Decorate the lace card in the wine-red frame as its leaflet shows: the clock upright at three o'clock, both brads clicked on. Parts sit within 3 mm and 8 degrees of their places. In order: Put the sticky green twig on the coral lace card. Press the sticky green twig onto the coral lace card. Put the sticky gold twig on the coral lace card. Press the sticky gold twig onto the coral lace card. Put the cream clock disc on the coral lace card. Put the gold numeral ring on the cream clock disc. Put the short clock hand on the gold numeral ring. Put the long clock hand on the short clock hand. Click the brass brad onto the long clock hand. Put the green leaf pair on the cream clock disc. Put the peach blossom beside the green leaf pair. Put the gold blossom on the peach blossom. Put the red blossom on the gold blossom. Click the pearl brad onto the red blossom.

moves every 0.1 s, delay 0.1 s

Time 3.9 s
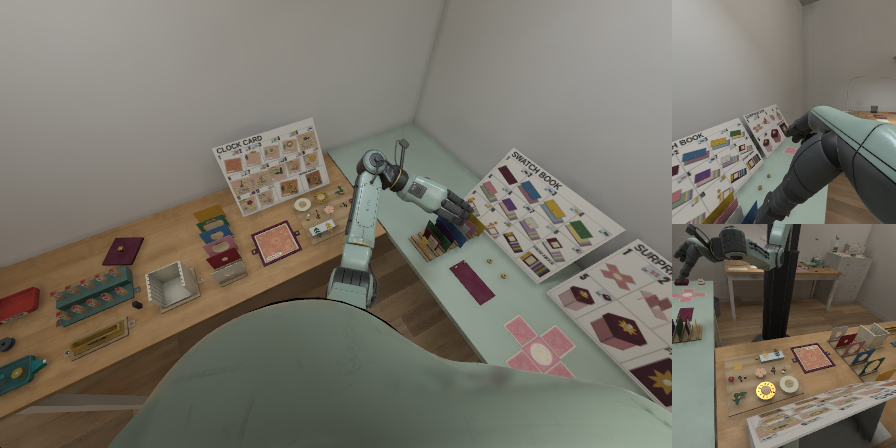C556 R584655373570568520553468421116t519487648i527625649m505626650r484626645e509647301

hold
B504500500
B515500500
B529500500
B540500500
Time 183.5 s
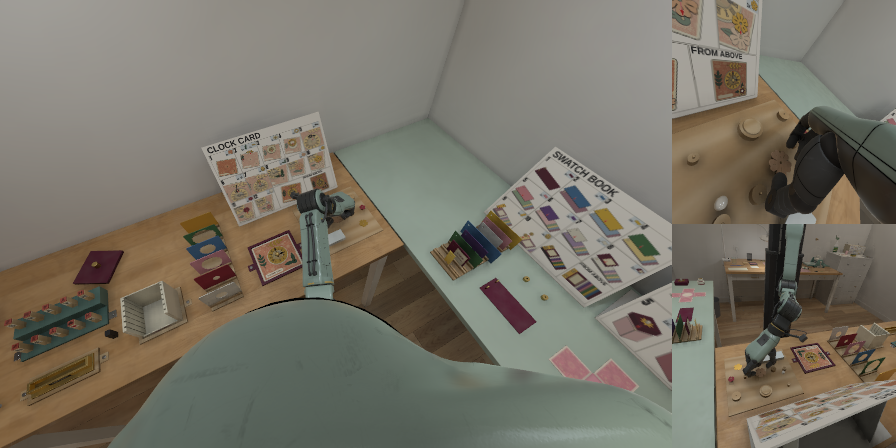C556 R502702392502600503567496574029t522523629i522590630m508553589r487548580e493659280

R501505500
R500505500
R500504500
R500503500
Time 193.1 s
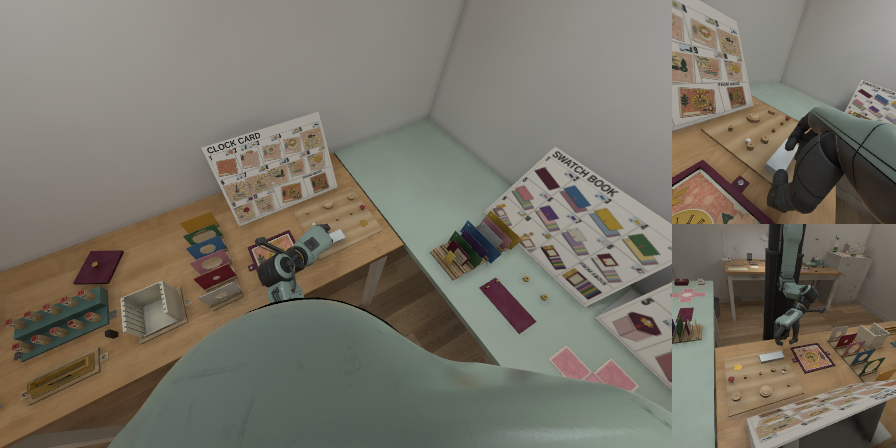C556 R484693361497591540572474565022t522528629i523584631m508553589r487548580e499666238

R538501524508489492500
R539502525502489491500
R537503525497490491500
R534504524494491493500
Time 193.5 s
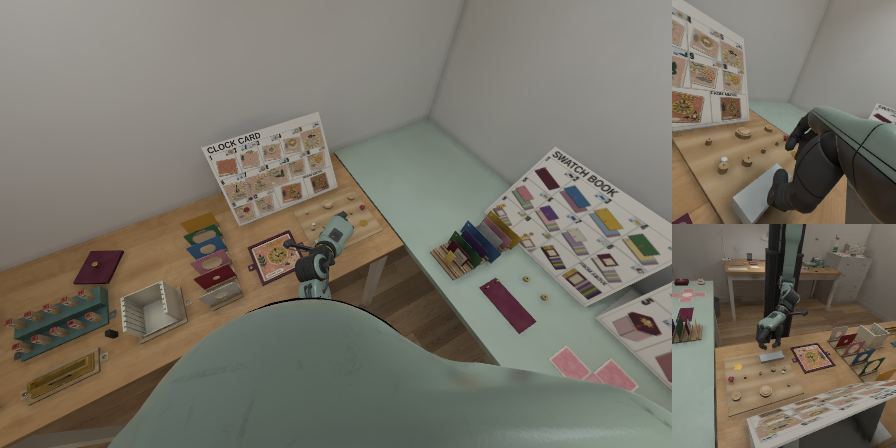C556 R501693372500589546556462574021t522529629i523584631m508553589r487548580e498666235

R532504523490491495500
R532506523486491496500
R531509524483491498500
R530514524481491500500
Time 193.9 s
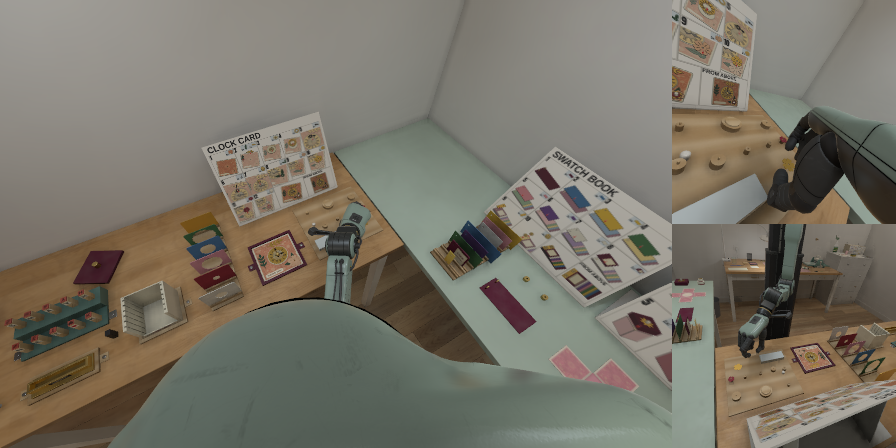C556 R515696381500596530542473587021t522529629i523584631m508553589r487548580e498666249

R530519523480491501500
R522519517485493501500
R510515508492497501500
R503509501
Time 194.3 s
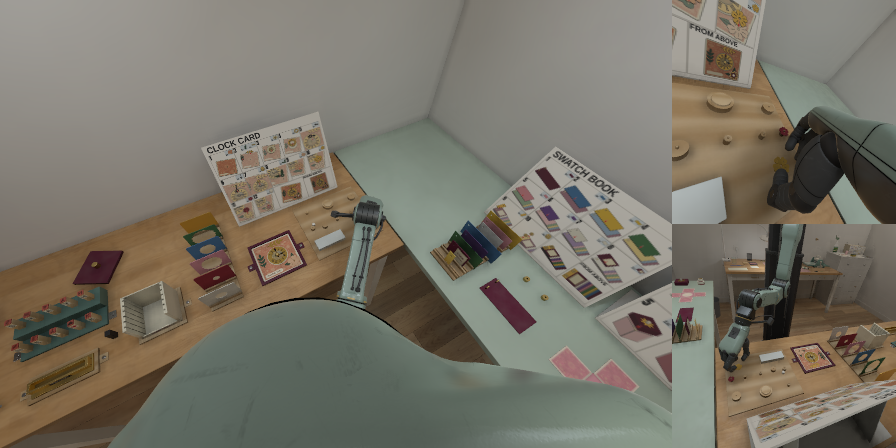C556 R526704388496600504531497595021t522529629i523584631m508553589r487548580e503662272

R500502499500500500500
hold
hold
R501501500
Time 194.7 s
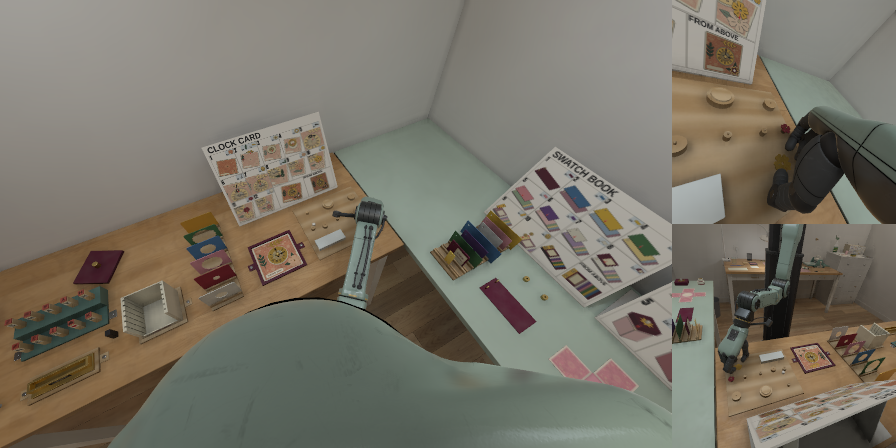C556 R526706389496600503531498595021t522529629i523584631m508553589r487548580e504661274

R502502500
R502503500
R501503500
R500504500
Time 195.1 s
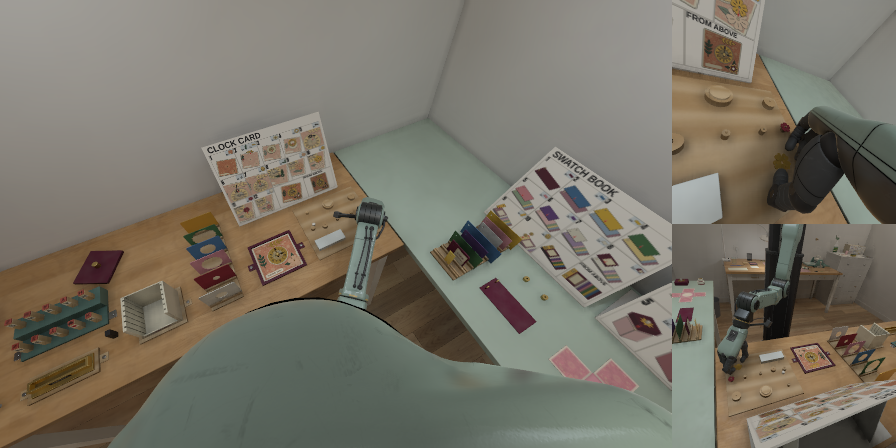C556 R527707389496600503531498595021t522529629i523584631m508553589r487548580e504661274

R499504500
R499503500
R500502500
hold
hold
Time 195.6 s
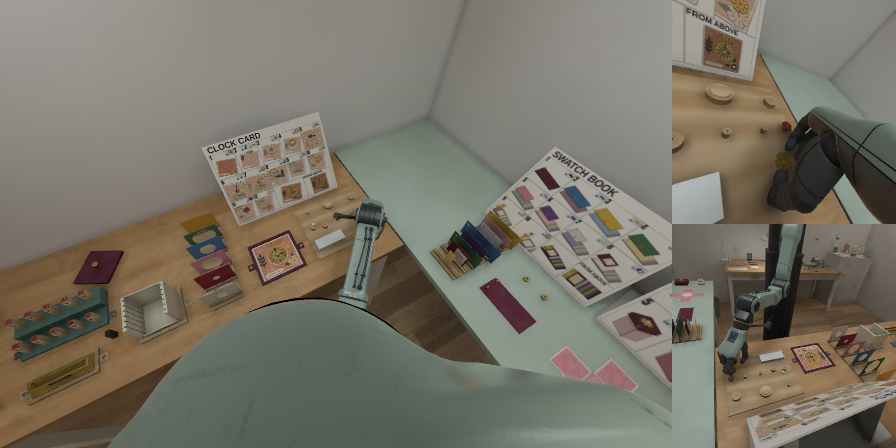C556 R527708389496600503531498595021t522529629i523584631m508553589r487548580e504661274

Rt500501500i500498500
Rt500505500i500495500
Rt500508500i501491500
Rt500511500i501490500
Rt500506500i500498500
Rt500498498i500498498m500500499r500500499
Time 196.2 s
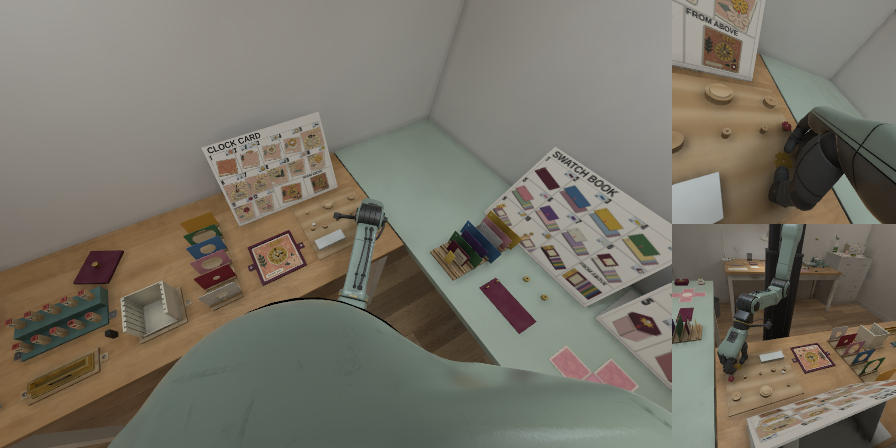C556 R527708389496600504531498595014t522533630i523579631m508553589r487548580e504661274

Rt501500497i501496497m500500496r500500496
hold
Rt501503499i501496499m500500496r500500496
R500499499m500500496r500500497
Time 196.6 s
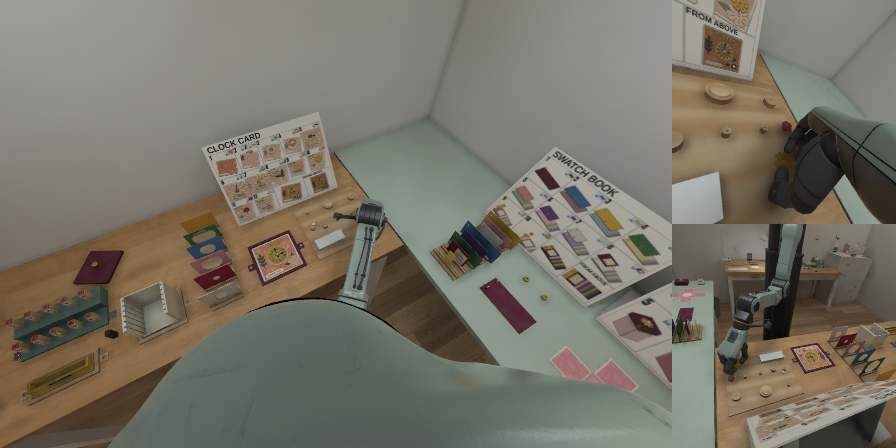C556 R527708389496600503531498595014t522532628i523578630m508553586r487549576e504661274

R500497500m500500496r500500497
R500494500t499502499m500500496r500500497
R500491500
R500490500m500500497r500501498
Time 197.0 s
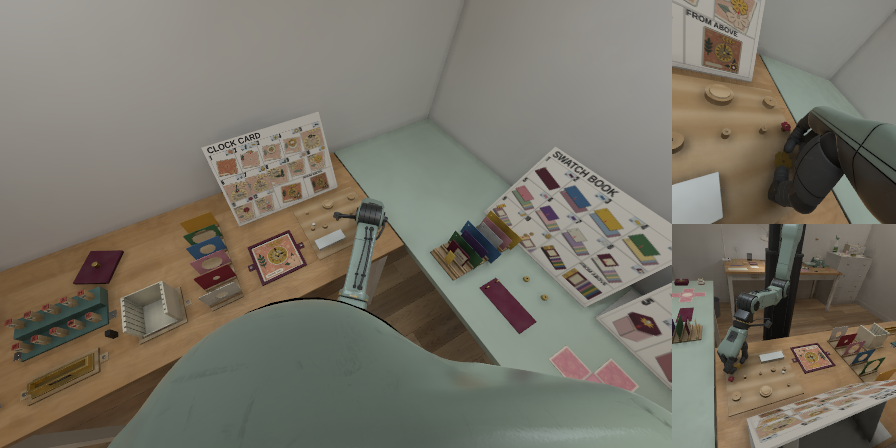C556 R527707389496600503531498595014t523533629i524579631m508553581r487549572e504661273

R500490500
R499494500
Rm500501499r499501498
hold
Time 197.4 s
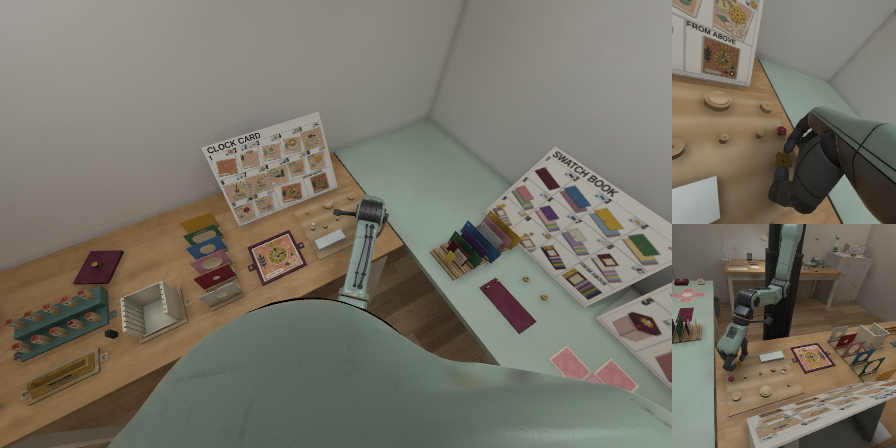C556 R527703389496600503531498595014t522533629i524579631m508553578r487550571e504661274

hold
R497493498502500499500
R492487494504500499500
R481484486510501499500
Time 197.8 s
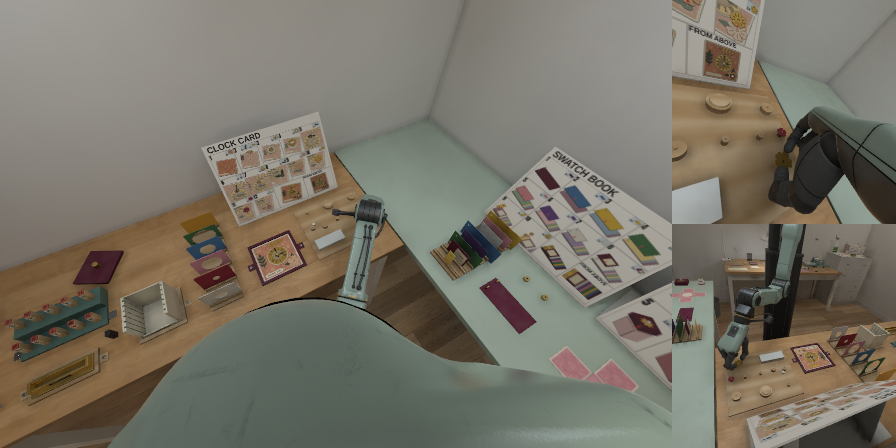C556 R525701388497600505531496595014t522533629i524579631m508554578r486550569e504661273

R469484478515501498500
R460488471517501499500
R455492468517502501500
R453496468513502502500
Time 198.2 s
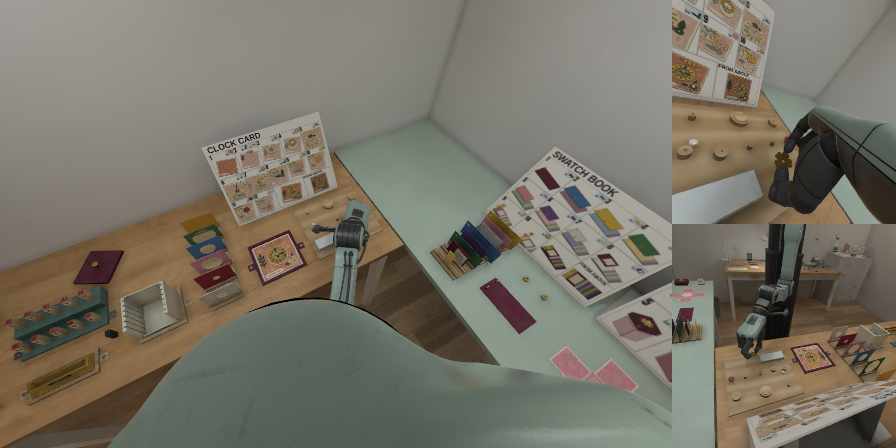C556 R511695379499596527532475591014t522533629i524579631m508554578r486550569e499665254

R452499469508501504500
R451502470501501505500
R451504470495501505500
R452507472489501503500
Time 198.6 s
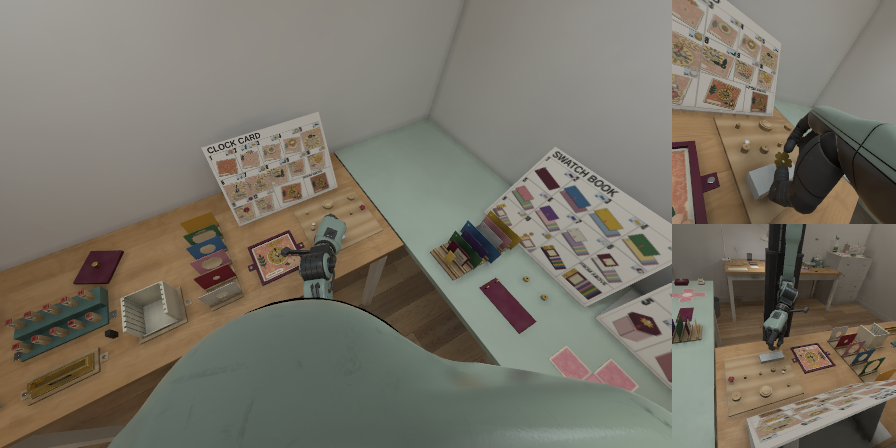C556 R490694365495594535536469588014t522533629i524579631m508554578r486550569e498666234

R452511473484501502500
R455516477481501500500
R461522480481501498500
R474520487486501498500
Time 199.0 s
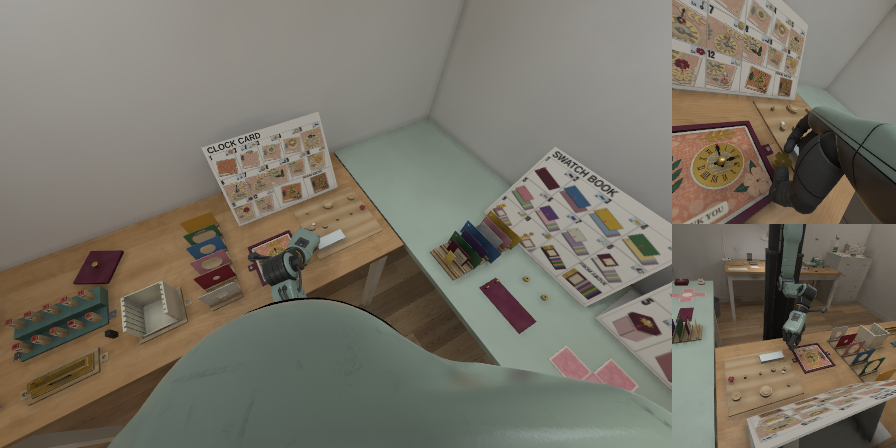C556 R470700353495599513539489592014t522533629i524579631m508554578r486550569e499666237

R489514494493500499500
R497508499
R500503500
R500500500499500501500
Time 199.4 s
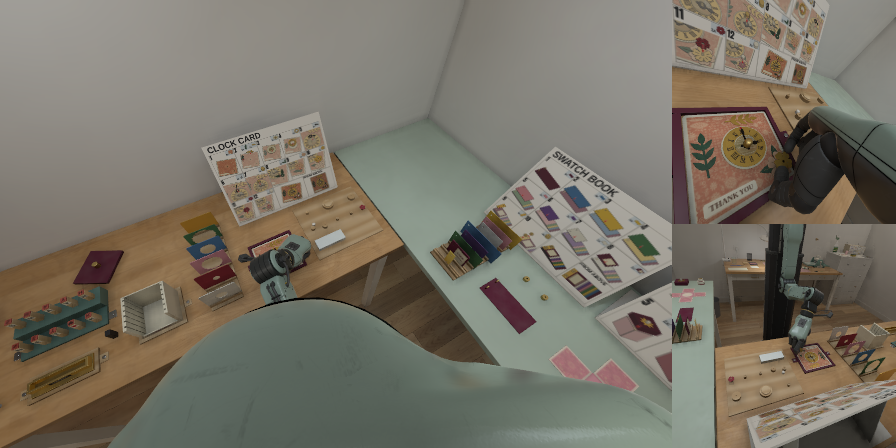C556 R465706350497600504539497592014t522533629i524579631m508554578r486550569e497666243

hold
hold
hold
R500501500500501500500
R500502500
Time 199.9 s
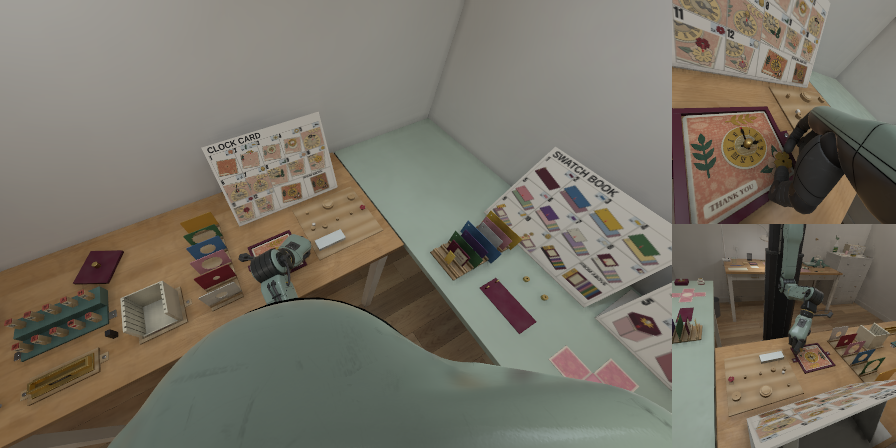C556 R465705350496600504539498592014t522533629i524579631m508554578r486550569e497666243

R500503500
R500503499
R500503499
R500502500
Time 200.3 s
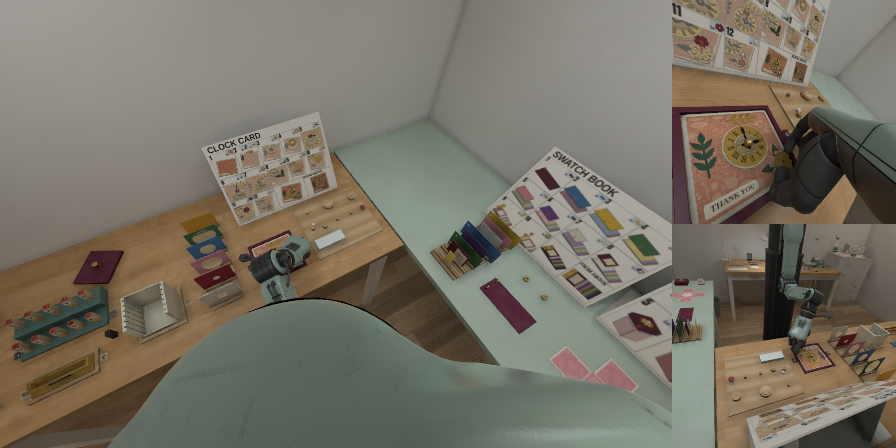C556 R465707350496600504540498592014t522533629i524579631m508554578r486550569e497666242

R500502500
hold
hold
hold
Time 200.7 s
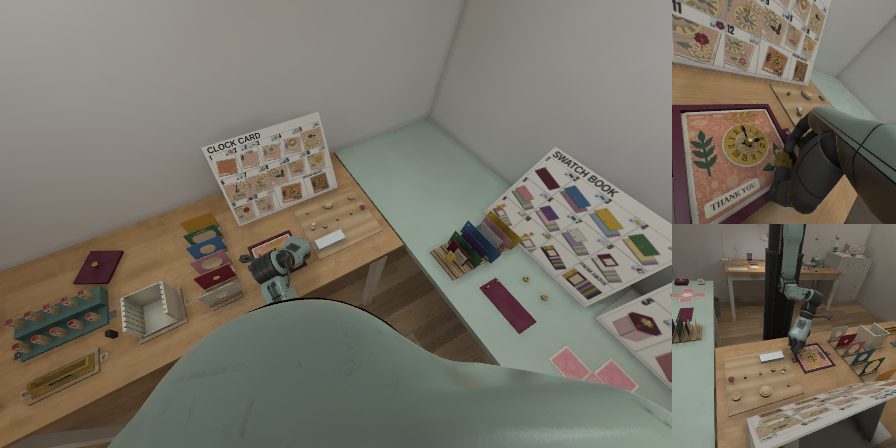C556 R465707350497600504540498592014t522533629i524579631m508554578r486550569e498666242

hold
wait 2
R500501500
R500502500t500501499i500497499
Ri500499500
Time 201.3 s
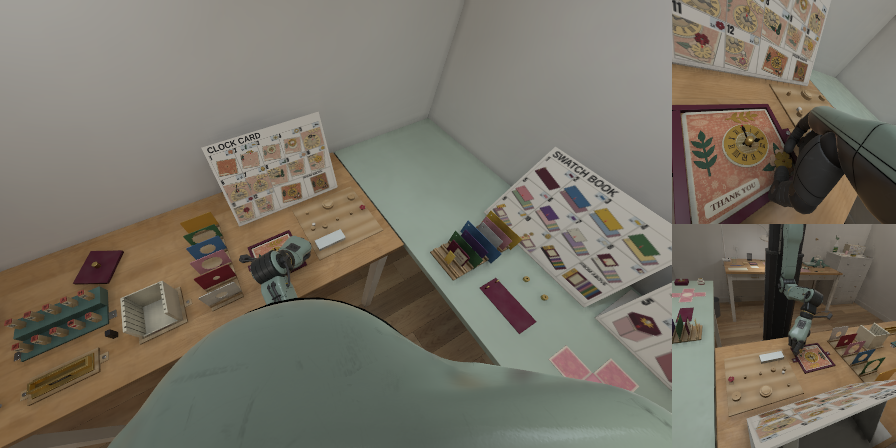C556 R465708350496600504540498592014t522533629i524579631m508554578r486550569e498666242

Rt500499500i500501500
hold
Rt500498500i500501500
Rt500496500i499504500m500499504r500499504
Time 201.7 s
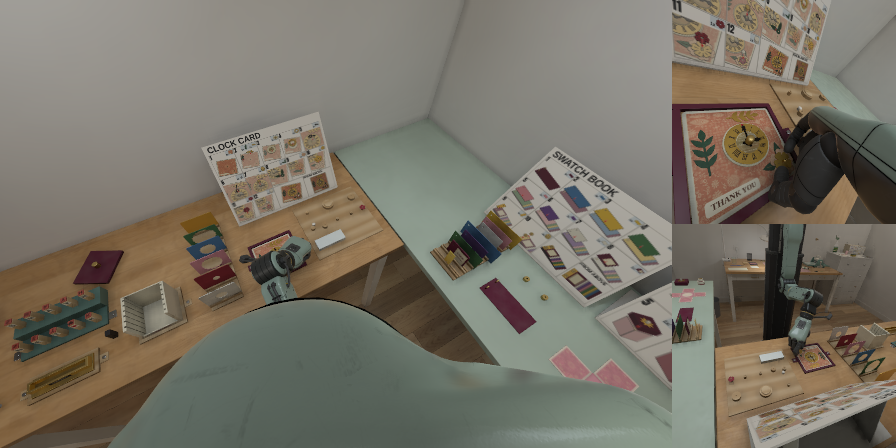C556 R465708350496600504540498592015t522532629i524579631m508554578r486550569e498666242

Ri499504500m500500507r500499506
Rm500500507r501499507
Ri500502500m500499505r501499505
R500498501i500502500m500499503
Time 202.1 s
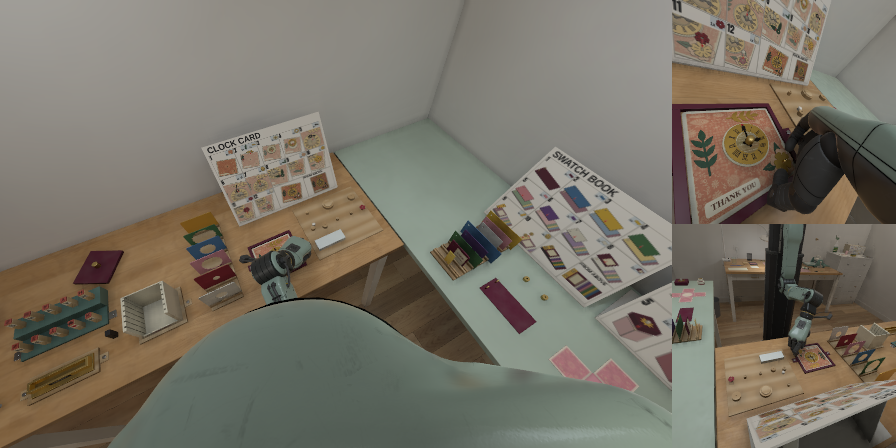C556 R465708350496600504540498592021t522529629i523583630m508553584r486549575e498666242

R500495501r500500501
R500491500m500500501r500500501
R500489499i500499500m500500502r500500502
R502489496i500499500
